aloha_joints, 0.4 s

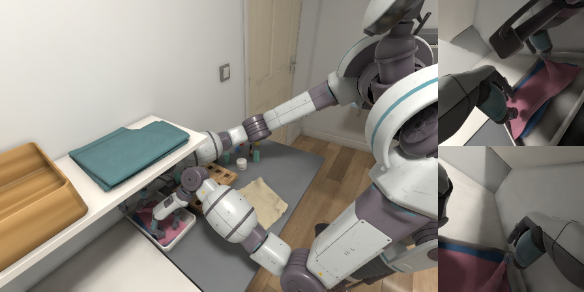R joints 76 7 -59 58 48 -31 -5, 932 176 71, 30 22 -93, 65 66 37, 28, tips 21 34 153, 30 82 155, 6 82 154. L joints 42 12 -21 102 -22 -95 59, 742 213 52, 10 9 -99, -71 -70 -14, 28, tips 21 -34 153, 30 -82 155, 6 -82 154. Torso joints 484. Base. Camera 352 606 755, 28 -78 -57, -96 -27 -9
[0.732, 0.205, -0.375, 1.786, -0.389, -1.663, 1.025, 0.23, 0.021, -0.034, 0.153, 0.030, -0.082, 0.155, 0.006, -0.082, 0.154, 1.330, 0.118, -1.026, 1.018, 0.835, -0.541, -0.092, 0.23, 0.021, 0.034, 0.153, 0.030, 0.082, 0.155, 0.006, 0.082, 0.154, 0.484, 0.000, 0.000, 0.000]

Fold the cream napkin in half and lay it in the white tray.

[0.724, 0.227, -0.420, 1.829, -0.492, -1.643, 1.051, 0.24, 0.021, -0.034, 0.153, 0.029, -0.082, 0.155, 0.006, -0.082, 0.154, 1.304, 0.157, -1.004, 1.096, 0.848, -0.519, -0.085, 0.24, 0.021, 0.034, 0.153, 0.030, 0.082, 0.155, 0.006, 0.082, 0.154, 0.484, 0.000, 0.000, 0.000]
